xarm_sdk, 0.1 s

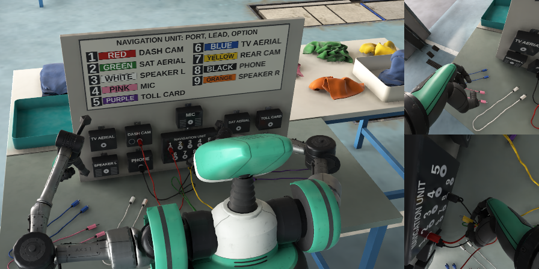R 600 8 94, 34 81 -47, 0 -50 -86, 2, tips 18 34 106, 19 57 108, 6 45 63, -11 43 56, -22 42 51. L 460 397 247, 11 -41 -91, -61 -75 26, 12, tips 17 -28 107, 17 -66 108, 6 -44 75, -10 -40 66, -22 -39 59. Base. Camera -828 367 1272, 79 -23 -57, -25 -97 3
right.set_servo_cartesian([600.0, 7.6, 93.7, -118.6, -10.0, -17.4])
right.set_gripper_position(14)
right.move_thumb(17.9, 34.2, 106.4)
right.move_index(18.9, 56.8, 108.2)
right.move_middle(6.5, 44.8, 62.7)
right.move_ring(-10.5, 42.8, 56.0)
right.move_little(-22.0, 42.1, 51.1)
left.set_servo_cartesian([459.5, 396.7, 246.8, 164.0, -19.2, -34.1])
left.set_gripper_position(105)
left.move_thumb(17.5, -27.9, 106.6)
left.move_index(17.4, -66.0, 107.5)
left.move_middle(6.3, -43.6, 74.7)
left.move_ring(-10.1, -40.5, 66.2)
left.move_little(-21.6, -38.9, 59.4)
base.move(0.0, 0.0, 0.0)

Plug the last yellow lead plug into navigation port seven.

right.set_servo_cartesian([616.3, 7.7, 85.2, -118.6, -10.0, -17.4])
right.set_gripper_position(0)
right.move_thumb(19.8, 54.0, 94.3)
right.move_index(22.5, 37.8, 94.0)
right.move_middle(6.4, 44.9, 62.6)
right.move_ring(-10.7, 43.0, 55.7)
right.move_little(-21.6, 42.1, 51.1)
left.set_servo_cartesian([459.3, 396.7, 246.9, 164.0, -19.3, -34.1])
left.set_gripper_position(103)
left.move_thumb(17.4, -27.5, 106.5)
left.move_index(16.8, -66.7, 107.3)
left.move_middle(6.2, -43.3, 75.1)
left.move_ring(-10.1, -40.5, 66.0)
left.move_little(-21.3, -39.4, 58.9)
